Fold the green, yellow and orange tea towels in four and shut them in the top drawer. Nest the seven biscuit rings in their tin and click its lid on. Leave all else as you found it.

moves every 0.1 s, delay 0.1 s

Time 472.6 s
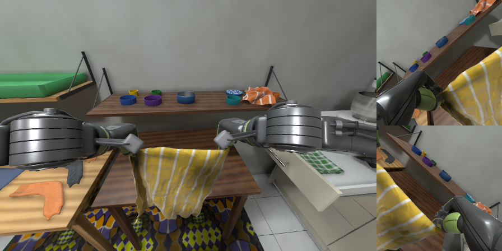C532 R527568326493596526476473593000t516545625i522553626m503547625r487547622l473548609e611547291 L459568320502596527494527404000t513460624i522450626m504446626r487453622l472451610e381531265 E494532

R499530524503500501500t501521492i498484494m501494497 L498530524503500500500
R499529524t501524489i497483493m501493496 L498530524503500499500
R498529524503500500500t501528487i496482492m501492496e500516502 L497529524503500499500
R498529525503500501500t502530485i496480491m502491495e499514502 L497529525503499500500
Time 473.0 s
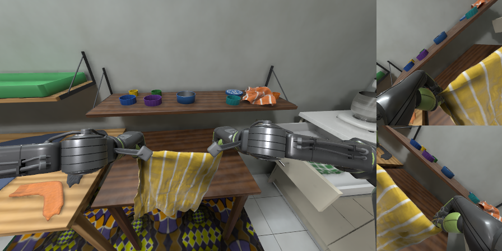C532 R526583338493595529476470592000t516545625i521553626m503547625r487547622l473548609e611556292 L458583333502595530494530405000t513460624i522450626m504446626r487453622l472451610e382539270 E494532

R498528525504500501500t504533483i499477490 L497528525504499500500
R498528526504500501500 L498528526504500500500e504516511
R498526528504500501500 L497526527504500500500
R498525529504500501500 L497525528505500500500
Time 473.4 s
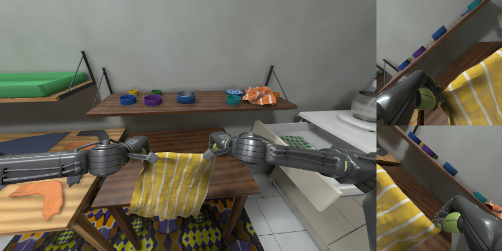C532 R525595350492594534476465591000t517545625i522553626m505548626r487547622l473548609e610563293 L457596344502594535495535406000t513460624i522450626m504446626r487453622l472451610e384547275 E494532

R498524529505500502500 L497524529505500500500
R498522530506500502500 L497523530505500499500
R498522531506500501500 L496522531506500499500e508517510
R498521531506500501500 L496521531506500500500e509517511
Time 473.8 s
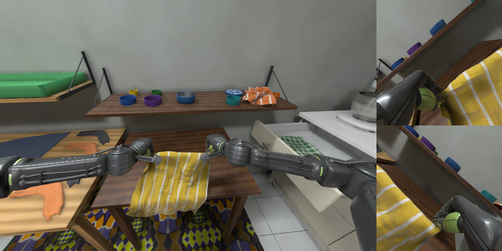C532 R524606364490591540477459588000t517545625i522553626m505548626r487547622l473548609e608570294 L456606358503591541495541409000t513460624i522450626m504447626r487453622l472451610e386555279 E494532

R498521532506500502500e494508504 L497521531506500500500e511518511
R498520532506500502500e487513507 L497520531506500499500e512519511
R498519529505500501500 L497520529506500499500e512519510
R498517526504500501500 L497518525505499499500
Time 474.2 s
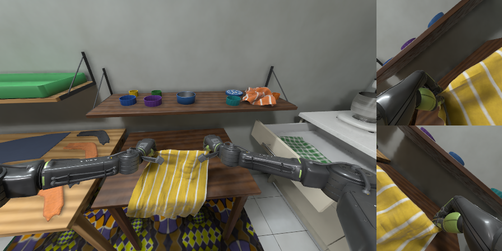C532 R523616377488588547478452585000t517545625i522553626m505547626r487547622l473548609e603575297 L455616372503588548495548413000t513460624i522450626m504447626r487453622l472451610e391562283 E494532

R498511521504500502500 L498512520504499500500
R499508515504500502500 L498508515503500500500
R500504508 L498504508
Rt501526488i497482493m500492496
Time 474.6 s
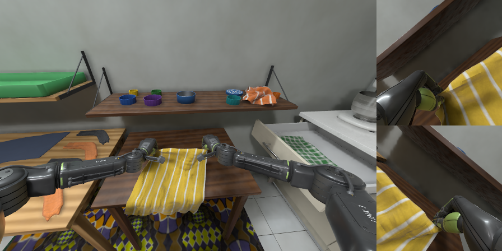C532 R522621386487585551478447582000t517545625i522553626m505547626r487547622l473548609e598581299 L454621380503585552495552415000t513460624i522450626m504447626r487453622l472451610e395568286 E494532

Rt500518493i498486495m500494497
Rt499516493i497488495m500495497
hold
hold
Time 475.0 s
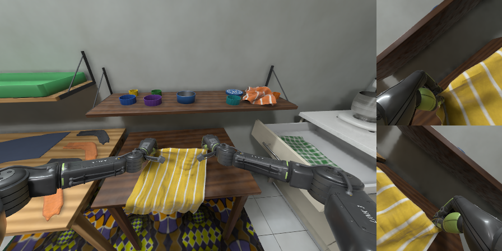C532 R522621386486585551479447582000t517544625i523553626m504547626r487547622l473548609e598582299 L454621380503585552495552415000t513460624i522450626m504447626r487453622l472451610e395569287 E494532

Rt500516494
R500498500 L499498500
hold
L500498500501500500500
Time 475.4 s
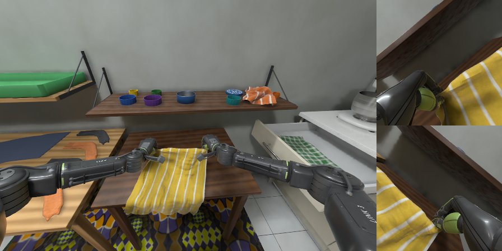C532 R522621386486585551479447582000t517544625i523553626m504547626r487547622l473548609e598582299 L454621381503585552495552415000t513460624i522450626m504447626r487453622l472451610e395569287 E494532

L500499499
hold
hold
E505509
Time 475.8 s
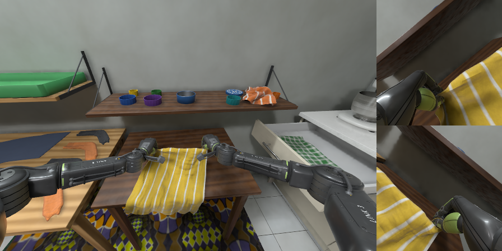C532 R522621386486585551479447582000t517544625i523553626m504547626r487547622l473548609e598582299 L454621381503585553495553415000t513460624i522450626m504447626r487453622l472451610e395569287 E494532

E514527
E521541
E520540
hold
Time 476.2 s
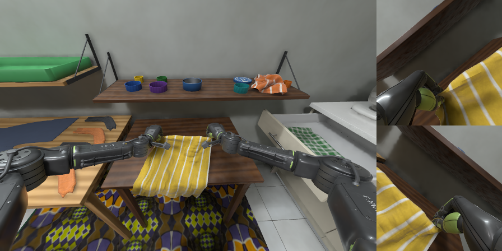C538 R531619386489585552483447583000t517544625i523553626m504547626r487547622l473548609e602579294 L463619384506585553490553416000t513460624i522450626m504447626r487453622l472451610e399566293 E497538

hold
hold
hold
hold
hold
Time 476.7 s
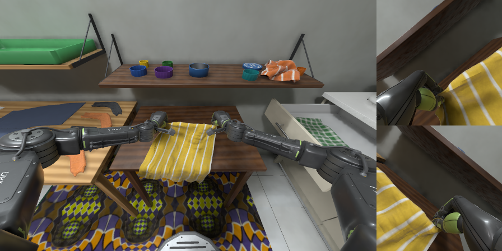C542 R536617385491585552486447584000t517544625i523553626m504547626r487547622l473548609e604578291 L468617386508585552488553416000t513460624i522450626m504447626r487453622l472451610e401565297 E499542

hold
hold
R500506503501500500500 L500506504501500500500
R499514507502500500500 L500513508502500500500
R499517510502500500500 L500516510502500500500
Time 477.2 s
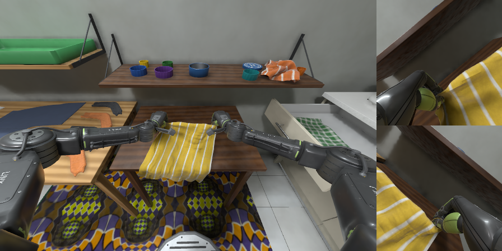C542 R536618386491584553486446583000t517544625i523553626m504547626r487547622l473548609e603578292 L468618386508585553488553416000t513460624i522450626m504447626r487453622l472451610e402566297 E499542

R499515509502500500500 L500514509502500499500
R500508504 L500508505
R500502500 L499502501501500500500e504502502
Le503499502
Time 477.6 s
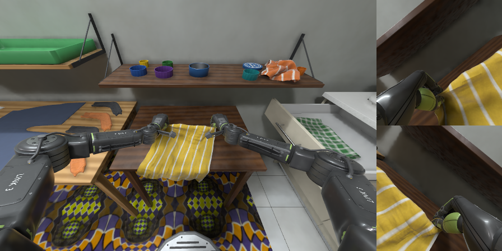C542 R536625389491583555486445582000t517544625i523553626m504547626r487547622l473548609e600583292 L468625390508583555488555417000t513460624i522450626m504447626r487453622l472451610e404571297 E499542

hold
hold
L500499499 B502500500
B511500500
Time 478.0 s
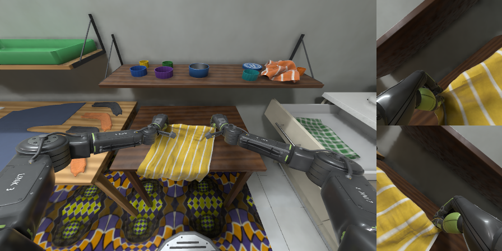C542 R536625390491583555486444582000t517544625i523553626m504547626r487547622l473548609e600583292 L468625390508583555488556418000t513460624i522450626m504447626r487453622l472451610e405571298 E499542

B523499500
B535499500
B544499500
B549499500
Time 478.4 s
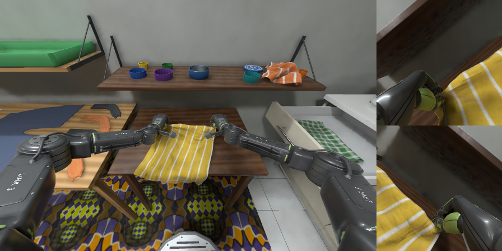C542 R536624391491583555486444582000t517544625i523553626m504547626r487547622l473548609e600584294 L468624391508583555488556418000t513460624i522450626m504447626r487453622l472451610e405572300 E499542

B548499501
B543499501
B535499500
B523499500
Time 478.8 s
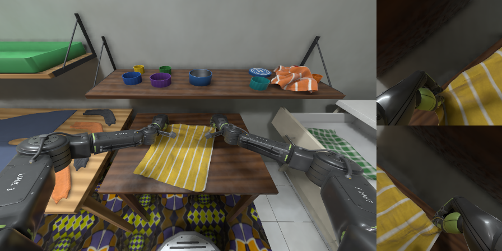C542 R536626389491583554486445582000t517544625i523553626m504547626r487547622l473548609e600583293 L468626390508583555488555418000t513460624i522450626m504447626r487453622l472451610e405571299 E499542

B510499500
hold
hold
hold
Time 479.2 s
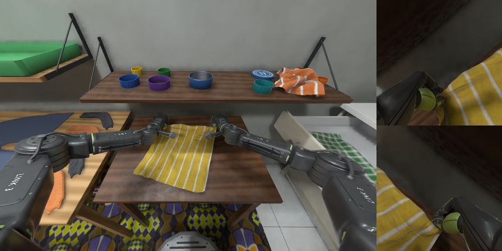C542 R536625389491583555486444582000t517544625i523553626m504547626r487547622l473548609e600583291 L468625389508583555488556418000t513460624i522450626m504447626r487453622l472451610e404571297 E499542

hold
hold
hold
hold
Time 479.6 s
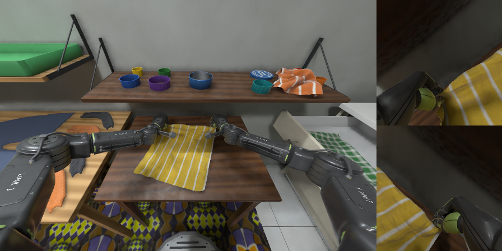C542 R536625390491583555486445582000t517544625i523553626m504547626r487547622l473548609e600583292 L468625390508583555488556418000t513460624i522450626m504447626r487453622l472451610e405571298 E499542

hold
hold
hold
E500504
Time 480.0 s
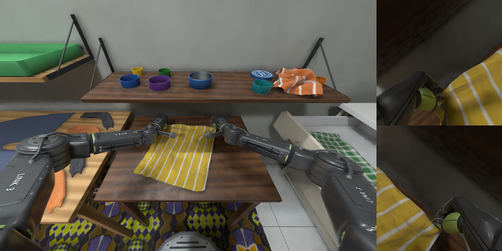C542 R536625390491583555486444582000t517544625i523553626m504547626r487547622l473548609e600583292 L468625390508583555488556418000t513460624i522450626m504447626r487453622l472451610e405571298 E499542

E500518
E500532
E500534
hold
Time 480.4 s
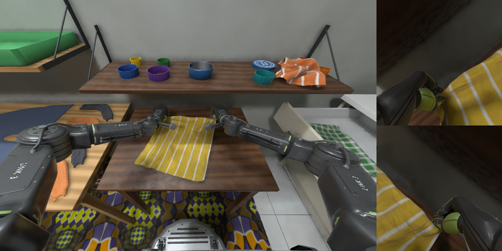C547 R536623391491583555486444582000t517544625i523553626m504547626r487547622l473548609e600582293 L468623391508583555488556418000t513460624i522450626m504447626r487453622l472451610e405570299 E499547

hold
hold
hold
hold
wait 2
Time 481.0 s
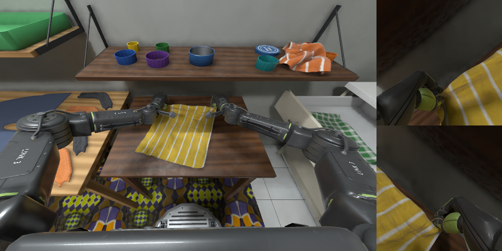C550 R536622391491583555486444582000t517544625i523553626m504547626r487547622l473548609e600580294 L468622392508583555488556418000t513460624i522450626m504447626r487453622l472451610e405568299 E499550

R499502501 L499502501
R499506503 L498506504
R498510506500501500500 L498510507500501500500
R498512508 L497512509
R498514508501501500500 L496514510500501500500
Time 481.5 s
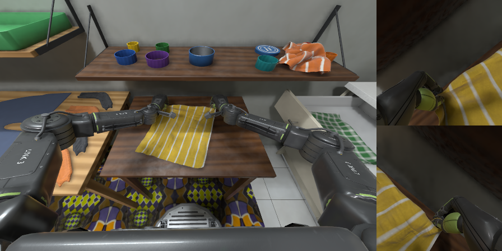C550 R535625393491583555487445582000t517544625i523553626m504547626r487547622l473548609e598582294 L468625394508583555487555418000t513460624i522450626m504447626r487453622l472451610e406570300 E499550

R499515508501502500500 L496515511501502500500
R498514508 L497514511
R498512508 L496513509
R498510506500501500500 L497510507500501500500
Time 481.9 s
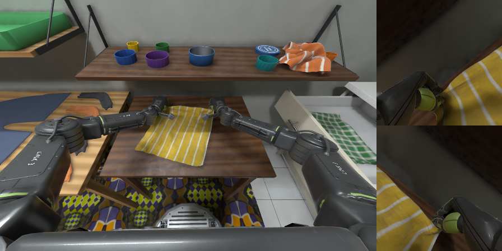C550 R534631397492583555489444582000t517544625i523553626m504547626r487547622l473548609e593587295 L466632399510583555485556418000t513460624i522450626m504447626r487453622l472451610e410575300 E499550

R499507504 L497507505
R500502502
R500500500 L500500499
hold
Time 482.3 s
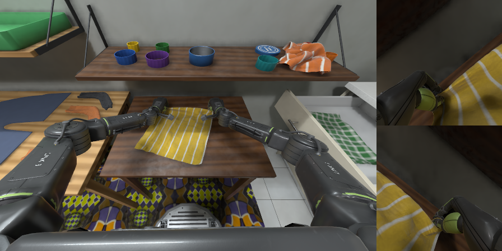C550 R534635399493583555489444582000t517544625i523553626m504547626r487547622l473548609e589589296 L465635401510583555485556418000t513460624i522450626m504447626r487453622l472451610e412578300 E499550

L500499499
hold
Rt500514495i497489496m501497498r500502500l499502500 Lt506469485i497517492m500510495r500499500l500499500
Rt499499499i498502500m500509501r500508501l497510502 Lt504487494i499500499m500498498r499489501l498494501
Rt499480501i499516501m500522502r498525501l498527501 Lt502513500i500481501m500483500r499474501l498475501
Rt499475500i499522499m500529500r500532501l500528500 Lt502527500i500474500m500478500r500473501l500473500
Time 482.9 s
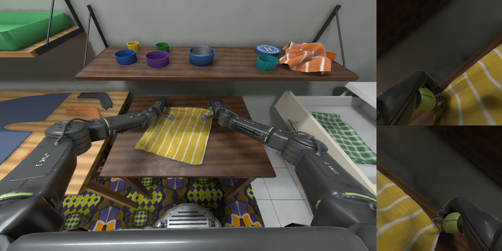C550 R534635399493583555489444582000t517544625i522555627m504549626r487550622l472552610e589589296 L465635401510583555485556418000t513460624i522449626m504446626r487450622l472449610e412578300 E499550

Rt499471499i500520499m500521499r501523499 Lt501530501i499477499m500482500r501479499l501480499
Rt499483498i500514498m500512498l502510499 Lt500517500i499485499m500487500r501489498l501491499
Rt499492499m500506499l501505499 Ll501494499
Lt500504500i500498500m500497500
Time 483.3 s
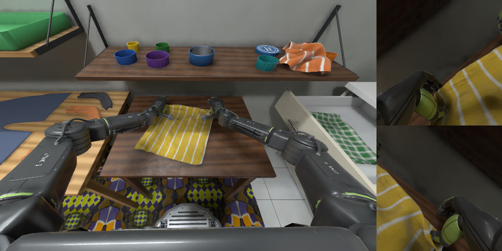C550 R534635399493583555489444582047t515515624i521577626m504577625r487580622l472580610e589589296 L465635402510583555485556418047t515484624i521422625m504423626r487421622l471422610e412578300 E499550

Ll501497499
R500499499 Lt500504500
hold
Lt500505501
hold
Lt500506501
Rt500500501
Lt500506500
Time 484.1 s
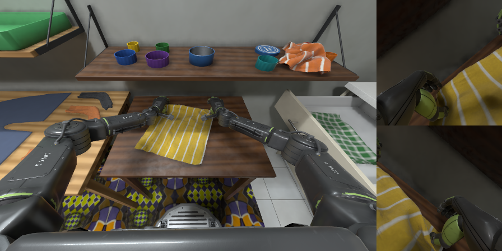C550 R534635399493583555489444582052t515514625i521581625m504581625r488580622l472583609e589589296 L465635402510583555485556418050t515485625i521420625m504420626r487419621l472417609e412578300 E499550

hold
Lt500507500
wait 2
Lt500507500
hold
Rt501499499 Lt500508500
hold
Lt499508499
Rt500499500
hold
R501495500t499500500 L499498499t500507500e501497502
R503488503 L497490500e497491501
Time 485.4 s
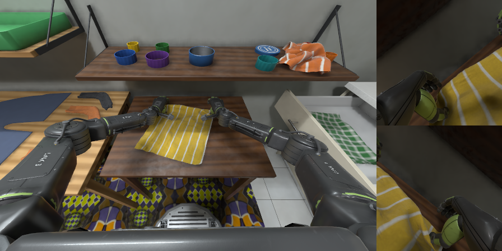C550 R534635399493583555489444582052t515513624i521581625m504581625r488580622l472583609e589589296 L465635402510583555485556418053t515487624i521420625m504420626r487419621l472417609e412578300 E499550

R505481506 L494482500e494486502
R506477506 L493477500t500498501
R507478505e504484506 L494478500t500494501
R507478506e503484506 L495478500
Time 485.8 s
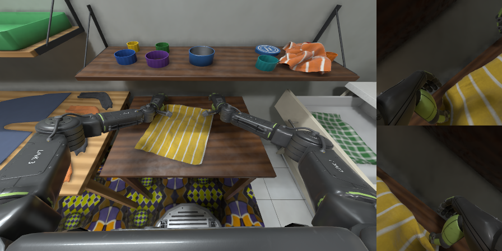C550 R536629402493583555489444582052t515513624i521581625m504581625r488580622l472583609e591585297 L463629402510583555485556418058t515493624i521420625m504420626r487419621l472417609e409573301 E499550

R505481505e502488505 L495481500t500496500
R503490502e500494503 L497490500
hold
hold
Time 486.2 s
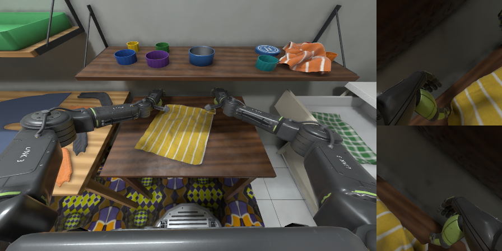C550 R538622404493583555489444582052t515513624i521581625m504581625r488580622l472583609e593580299 L462623402510583555485556418052t515487625i521420625m504420626r487419621l472417609e407568301 E499550

hold
hold
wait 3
L501498499 B497501500
B487503498
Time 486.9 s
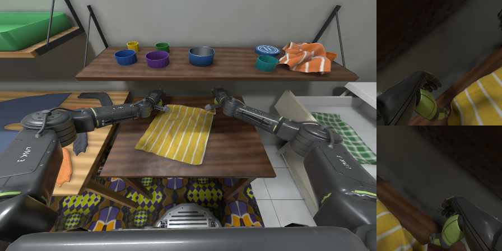C550 R538622404493583555489444582052t515513624i521581625m504581625r488580622l472583609e593580299 L462623402510583555485556418052t515487625i521420625m504420626r487419621l472417609e407568301 E499550

B472506496
B459510494
B451512494
L498497497501500499500 B451511494
